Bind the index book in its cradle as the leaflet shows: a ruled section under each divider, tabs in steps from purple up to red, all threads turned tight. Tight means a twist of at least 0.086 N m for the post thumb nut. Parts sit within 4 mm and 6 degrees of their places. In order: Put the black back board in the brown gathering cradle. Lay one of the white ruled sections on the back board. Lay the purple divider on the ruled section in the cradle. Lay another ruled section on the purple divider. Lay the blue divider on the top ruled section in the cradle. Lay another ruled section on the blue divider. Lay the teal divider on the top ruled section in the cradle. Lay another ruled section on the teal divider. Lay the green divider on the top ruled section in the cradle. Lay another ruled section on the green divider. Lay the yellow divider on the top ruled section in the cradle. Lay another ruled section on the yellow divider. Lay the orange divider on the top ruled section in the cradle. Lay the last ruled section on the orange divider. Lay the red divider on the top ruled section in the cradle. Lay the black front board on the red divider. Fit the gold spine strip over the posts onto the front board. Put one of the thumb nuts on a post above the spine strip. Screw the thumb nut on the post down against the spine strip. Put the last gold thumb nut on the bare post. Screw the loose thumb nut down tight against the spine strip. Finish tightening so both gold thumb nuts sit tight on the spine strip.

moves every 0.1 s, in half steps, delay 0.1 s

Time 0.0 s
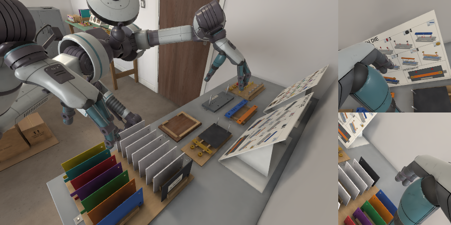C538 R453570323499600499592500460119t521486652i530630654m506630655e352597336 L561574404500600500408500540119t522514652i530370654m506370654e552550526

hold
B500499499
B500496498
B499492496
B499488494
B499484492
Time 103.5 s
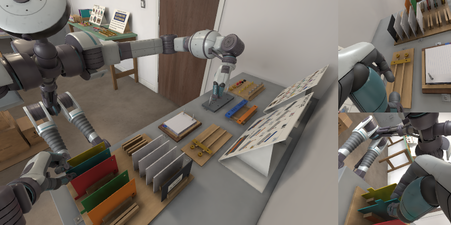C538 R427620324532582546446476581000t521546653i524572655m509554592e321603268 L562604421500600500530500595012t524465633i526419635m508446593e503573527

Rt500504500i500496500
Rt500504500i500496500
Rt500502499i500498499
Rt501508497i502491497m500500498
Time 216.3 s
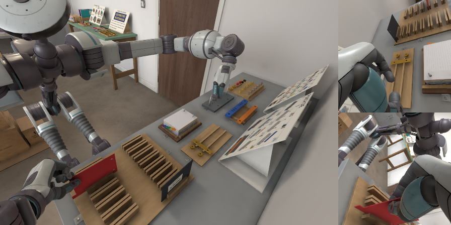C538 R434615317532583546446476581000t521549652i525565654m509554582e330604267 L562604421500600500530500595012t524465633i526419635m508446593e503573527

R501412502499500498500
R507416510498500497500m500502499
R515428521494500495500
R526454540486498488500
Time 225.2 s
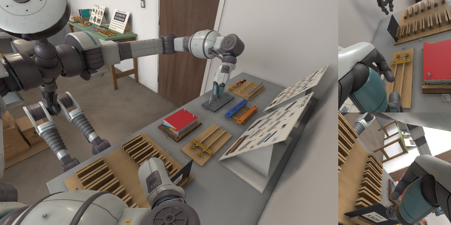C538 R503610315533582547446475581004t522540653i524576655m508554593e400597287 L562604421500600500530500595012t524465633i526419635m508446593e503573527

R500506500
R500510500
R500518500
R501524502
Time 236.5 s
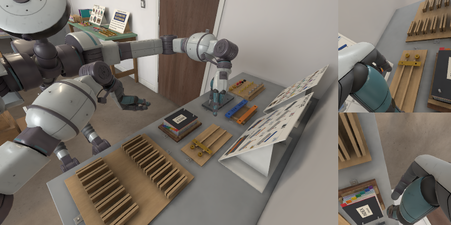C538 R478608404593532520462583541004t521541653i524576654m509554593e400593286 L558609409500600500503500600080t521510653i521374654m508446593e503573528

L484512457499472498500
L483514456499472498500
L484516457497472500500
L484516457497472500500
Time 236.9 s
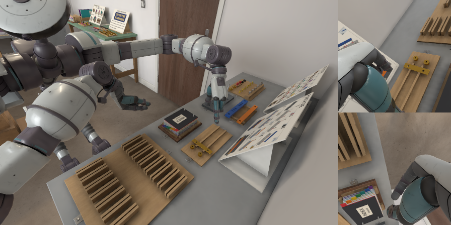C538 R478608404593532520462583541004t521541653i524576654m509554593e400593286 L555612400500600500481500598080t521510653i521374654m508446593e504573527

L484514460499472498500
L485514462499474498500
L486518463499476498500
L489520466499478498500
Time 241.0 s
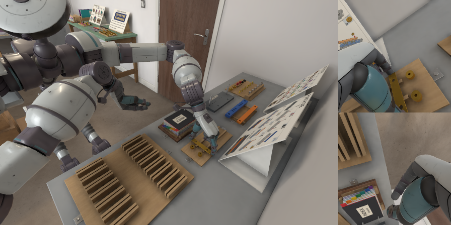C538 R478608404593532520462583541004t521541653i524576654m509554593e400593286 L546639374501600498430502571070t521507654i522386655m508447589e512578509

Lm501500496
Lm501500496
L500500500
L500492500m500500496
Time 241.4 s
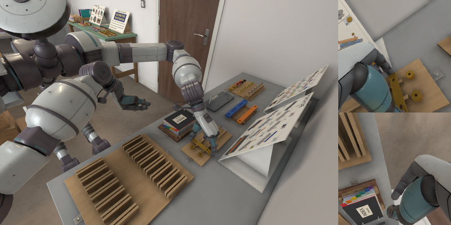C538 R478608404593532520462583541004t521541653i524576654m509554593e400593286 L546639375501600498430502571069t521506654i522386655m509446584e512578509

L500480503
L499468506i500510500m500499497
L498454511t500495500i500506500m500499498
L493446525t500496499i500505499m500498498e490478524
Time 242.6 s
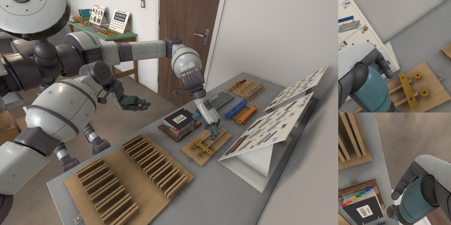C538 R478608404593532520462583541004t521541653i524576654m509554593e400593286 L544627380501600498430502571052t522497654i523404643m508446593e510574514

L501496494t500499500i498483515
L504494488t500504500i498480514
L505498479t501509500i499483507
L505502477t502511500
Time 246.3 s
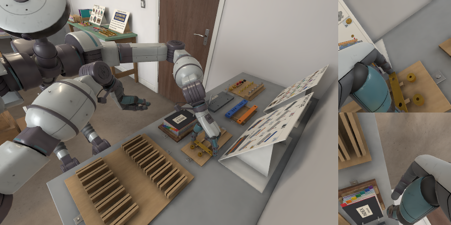C538 R478608404593532520462583541004t521541653i524576654m509554593e400593286 L547639373501600498430502572066t522502654i522384655m509446584e513578508

L500496500t500488501i500510501m500500496
L500484503t500492500i500506500
L497464507t500495500i500504500m500499498
L496450512t500507498i500493498m500499512
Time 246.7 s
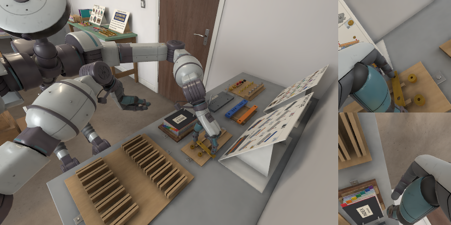C538 R478608404593532520462583541004t521541653i524576654m509554593e400593286 L547635374501600498430502572048t522489654i522395656m509446580e512577509

L496464512t499505499i499495499
Lt499501499i499498499
Lt500496500
Lt500495500
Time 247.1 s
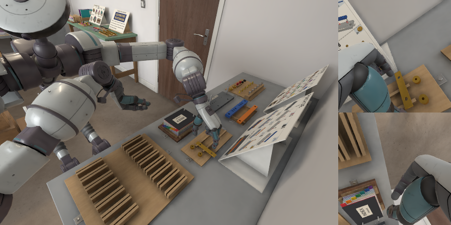C538 R478608404593532520462583541004t521541653i524576654m509554593e400593286 L546630375501600498430502572054t521493653i521391655m509446592e512576510

L500500500t500496499i500503500
Lt500496497
Lt500496495i500503500
L500498500t500502499i500497499
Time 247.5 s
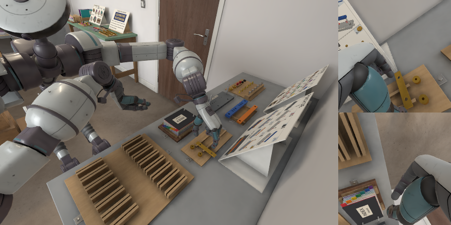C538 R478608404593532520462583541004t521541653i524576654m509554593e400593286 L546630375501600498430502572046t521486651i521394655m509445592e512576510

L502494499t500511503i500492500
L500486497t500513504i500489500
L501478494t500513502i500489500
L501476494t500512500i500492500
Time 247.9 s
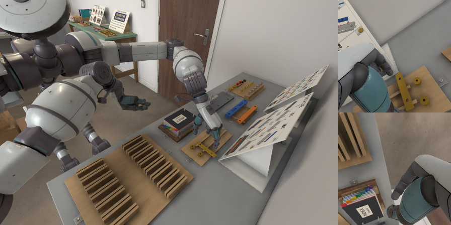C538 R478608404593532520462583541004t521541653i524576654m509554593e400593286 L546628375501600498430502572064t521499654i521383655m509445592e512575509

L503484493t500511499i500492499
L501496492i500494499
L501504494t500503500
L500506497
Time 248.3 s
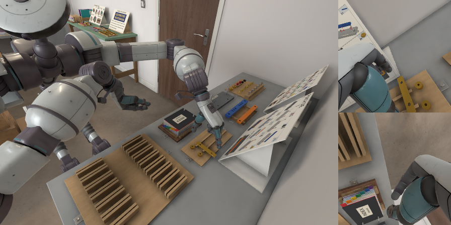C538 R478608404593532520462583541004t521541653i524576654m509554593e400593286 L547626373501600499430502572080t521510653i521375654m509445592e512575508

hold
Li501500500
L500500500
hold
Lt500502499i500497499
Lt501504499i500496499
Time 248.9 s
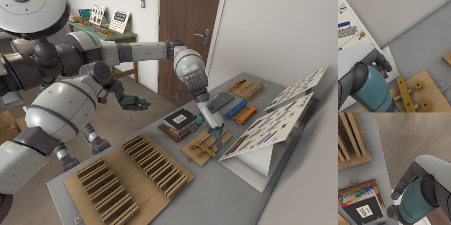C538 R478608404593532520462583541004t521541653i524576654m509554593e400593286 L547626373501600499430502572080t521510653i522374654m509445592e512575508

hold
hold
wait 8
L502500499500506500500t500498501i500509502
L502500499500512500500t500494501i500512502
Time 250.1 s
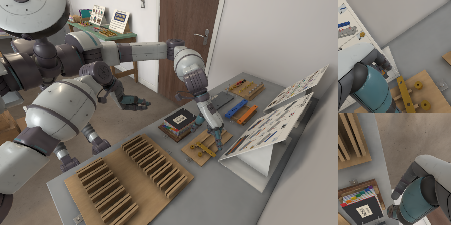C538 R478608404593532520462583541004t521541653i524576654m509554593e400593286 L547626373501600498430502572086t522514652i522370653m509445592e512575508

L502500499500520500500t500491501i500514501
L502500499500528500500t500489501i500511500
L502500496500534500500t500489501i500510500
L502500496500536500500i500510499e500496497
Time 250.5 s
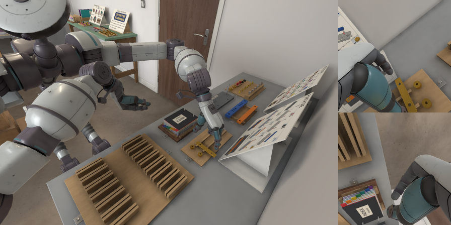C538 R478608404593532520462583541004t521541653i524576654m509554593e400593286 L547626373501600499444502583066t522503655i522388654m509445592e512575509

L502502496500536500500t499496498i500511493
L503500498501536502500t499494499i501511487
L503500498501536502500t499491500i502510484
L503500498500536500500t500491498i502509487
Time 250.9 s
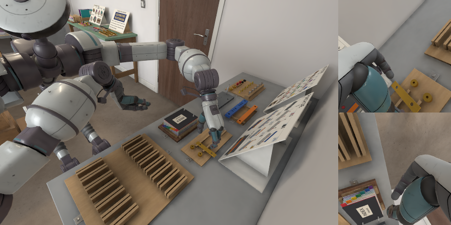C538 R478608404593532520462583541004t521541653i524576654m509554593e400593286 L548626372501600499469501595050t521495653i522403645m509445592e512576508

L503502498500536500500t501490493i502509493
L503500498501536502500t503489485i501503498
L502500496501536502500t502489482i500503500e508502477
L502502496501536502500t501490487i500503500
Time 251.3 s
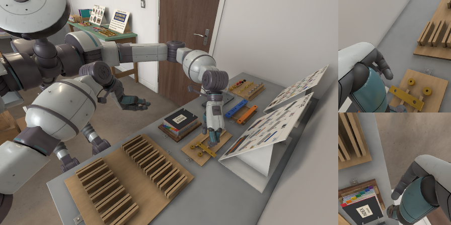C538 R478608404593532520462583541004t521541653i524576654m509554593e400593286 L548626372501600499496501600032t523481643i525412635m509445592e514577504

L503504498501536502500t500491494
L503506498500536500500t500501502
L502512496500536500500t500500501i500504499m500500498
L502514496501536502500t500502499i500500499m500500501
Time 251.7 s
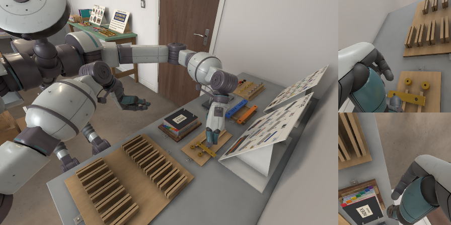C538 R478608404593532520462583541004t521541653i524576654m509554593e400593286 L549627371501600499524501597023t524474636i525415635m509445592e516580499

L502518496503536500500t500498497i500499500m500500501e509506461
L504516495502536499500t501496498e510504459
L503514498502536499500t500497499i500501500e508506463
L503518498503534500500t501496499i501504499m500500497
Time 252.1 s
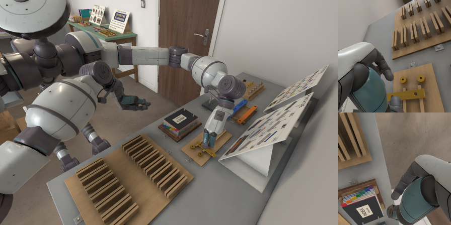C538 R478607404593532520462583541004t521541653i524576654m509554593e400593286 L549630370500600499546501589022t524473633i525415635m509445593e517581492

L502516496501534502500t500498500i500500501m499500500
L502516496501532502500i500498500
L502512499503524500500m500500502
L502506499502516499500i500499500
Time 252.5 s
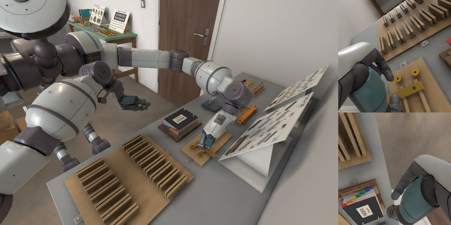C538 R478608404593532520462583541004t521541653i524576654m509554593e400593286 L550634370499600499569501572018t524469633i526415635m508446593e519584483

hold
L500502500
hold
hold
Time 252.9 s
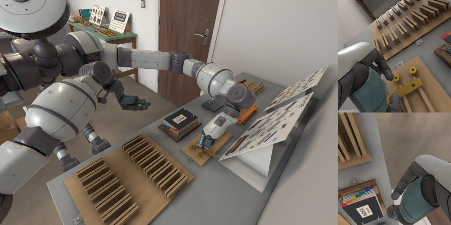C538 R478608404593532520462583541004t521541653i524576654m509554593e400593286 L550635369500600500573500569019t524469633i526414635m509445593e519584481

L500504500
L500508500
L500516500
L502520499
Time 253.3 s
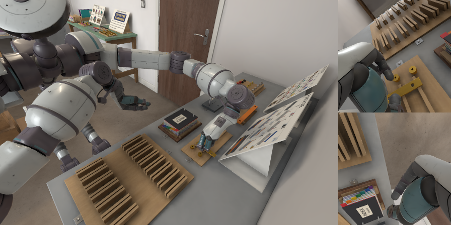C538 R478608404593532520462583541004t521541653i524576654m509554593e400593286 L550636369500600500573500569019t524469633i526414635m509445593e519585481

L500524497e500502497
L499526498500498500500
L499524498
L500522500
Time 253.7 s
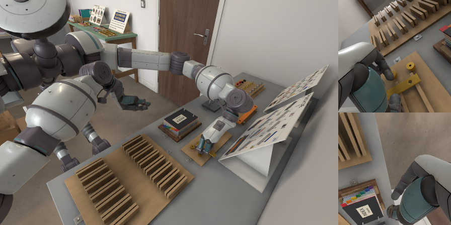C538 R478608404593532520462583541004t521541653i524576654m509554593e400593286 L550642369500600500572500569019t524469633i526415635m509445593e519586481

L502518499
L502520499
Lt500497500i500502502
Lt500495500i500503502
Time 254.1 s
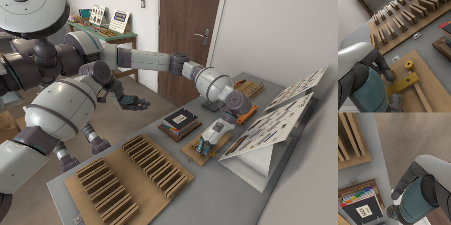C538 R477607404593532520463583541004t521541653i524576654m509554593e400593286 L550643369499600499572501569018t524469633i526417633m509445593e519587481

hold
Lt500496500i500503502
L503520500i500503502
Lt500498500
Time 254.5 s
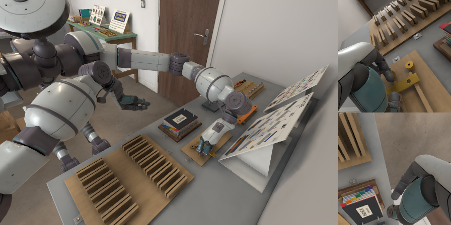C538 R477607404593532520463583541004t521541653i524576654m509554593e399593286 L549642369499600498572502569012t524464633i526419634m509445593e519587481

Lt500498500i500504501
Lt500498500
Lt500497500i500504501
Lt500497500i500503501
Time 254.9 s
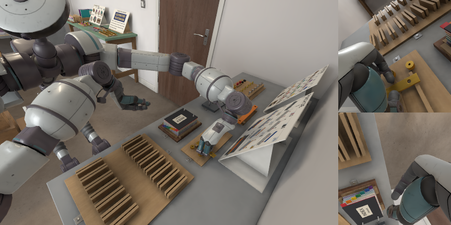C538 R477607404593532520463583541004t521541653i524576654m509554593e400593286 L549643368499600499572502569007t524462633i526423634m509445593e519587481

Lt500497500i500503501
Lt500501500i500503501
Li500503501
Lt500500499i500500501m500500499
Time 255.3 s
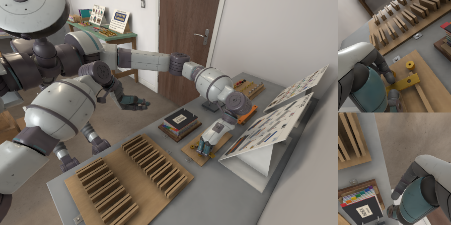C538 R477607404593532520463583541004t521541653i524576654m509554593e400593286 L549643368499600499572501569005t524460633i527424634m509445593e519587481

Lt500496499i500502500m500500497
Lt501494498i501504499m500501496
Lm500500496
L503518505503500498500m500500496
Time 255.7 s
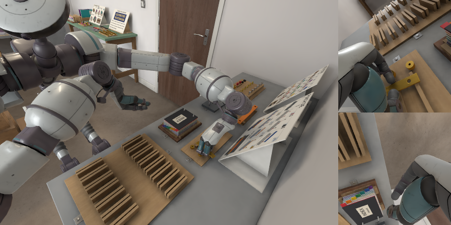C538 R477607404593532520463583541004t521541653i524576654m509554593e400593286 L549643368499600499572502570004t524459632i527424634m509446590e519587481

Lm500500496
Lm500500496
Lm500500496
hold
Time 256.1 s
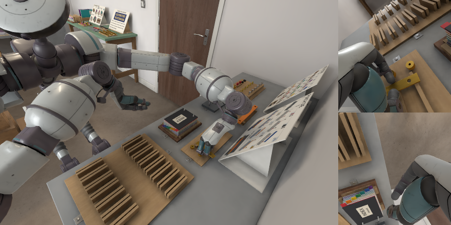C538 R477607404593532520463583541004t521541653i524576654m509554593e400593286 L549643368499600499572501570004t524459632i527424634m509446584e519587481

Lm500500496
hold
Lm500500497
L503516505m500499498
